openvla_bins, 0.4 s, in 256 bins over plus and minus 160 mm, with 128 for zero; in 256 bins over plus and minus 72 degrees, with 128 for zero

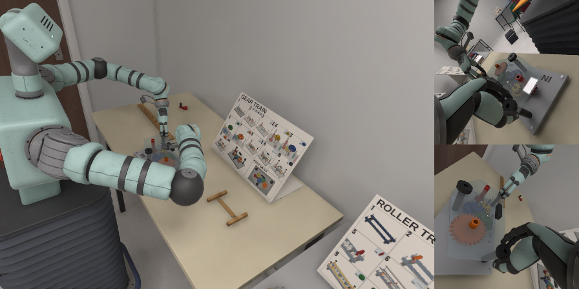R -128 57 1119, -7 82 57, -5 -57 82, 31, tips 12 18 105, 21 61 106, 5 62 105. L -246 -53 1259, -7 80 59, -35 -58 74, 21, tips 14 -24 104, 21 -58 105, 4 -58 104. Base. Camera 807, 7 -81 -59

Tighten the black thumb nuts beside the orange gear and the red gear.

129 127 128 134 59 79 98 129 129 128 127 129 128 128 128 128 128 128 128 122 196 178 25 126 152 139 131 114 133 128 115 134 128 128 128
